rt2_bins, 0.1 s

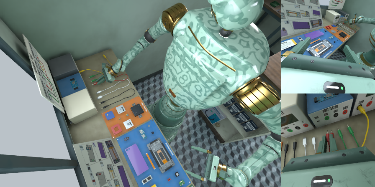R 448 -397 39, 83 -14 -55, -16 -99 0, 11. L 264 329 176, 54 -79 -29, -82 -58 3, 110. Base. Camera 536 182 961, -29 -34 -90, -84 54 7

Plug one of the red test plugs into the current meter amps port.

0 128 111 135 128 128 132 255 128 128 128 128 128 128 0 128 128 128
